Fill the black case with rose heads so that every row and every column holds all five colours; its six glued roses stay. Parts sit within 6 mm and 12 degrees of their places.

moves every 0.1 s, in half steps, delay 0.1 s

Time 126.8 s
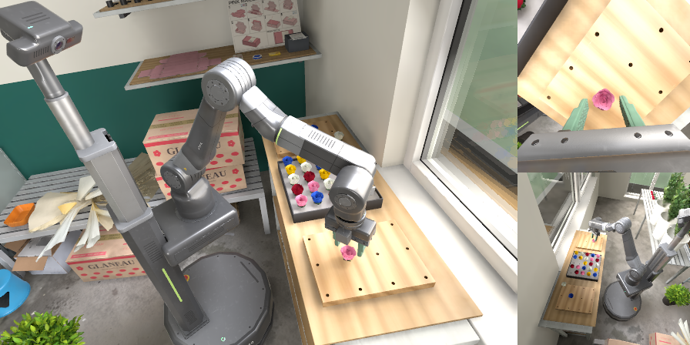C537 R538662372507599509579500439052e472558419

R498528500500500500497
R498516502
R498506502500500500497
hold
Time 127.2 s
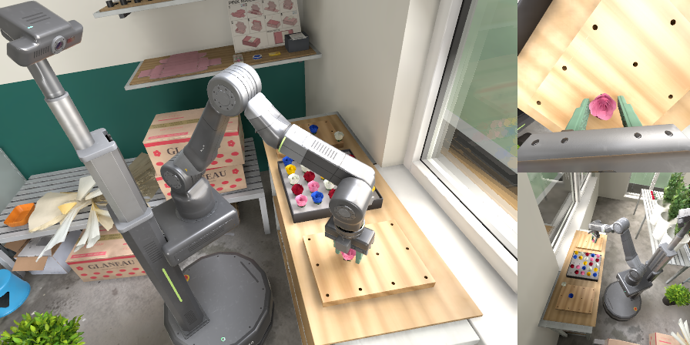C537 R538669372507599510579500439046e474561418

R498498500500500500497
hold
hold
R498500502498500498497
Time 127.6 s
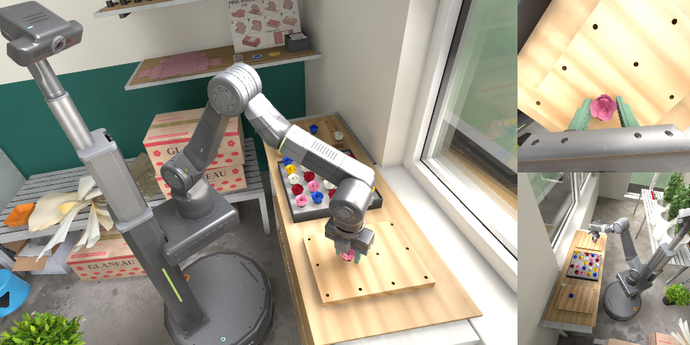C537 R538670372507599510579500439041e474561418

R498496502
R498476502500500500500
R500452502500500500497
R501428510500500500500
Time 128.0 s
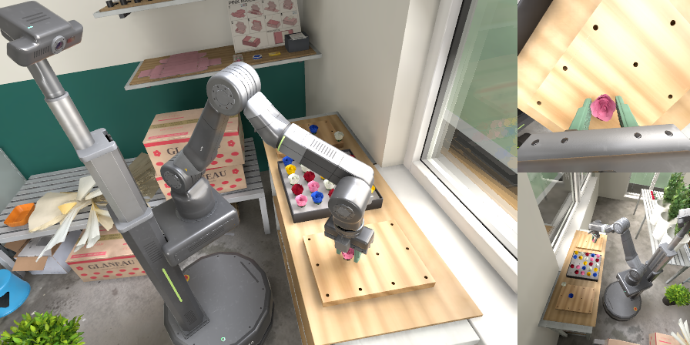C537 R538666372508599509579500439038e472559419

R504414524
R513422549
R521440574500500500497
R526462590500500500496
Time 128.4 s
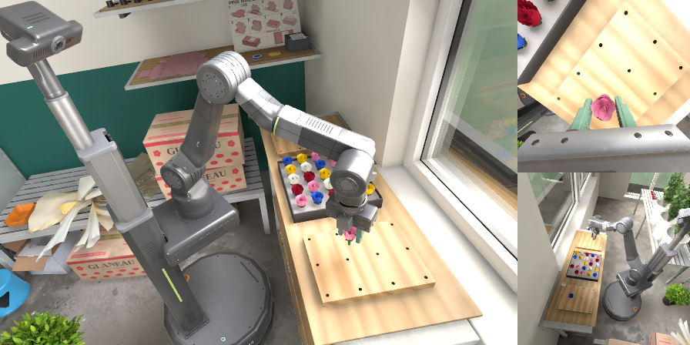C537 R539651378508599509579499439037e468554424

R527478596500500500508
R527490598502500500508
R527496600
R529498600
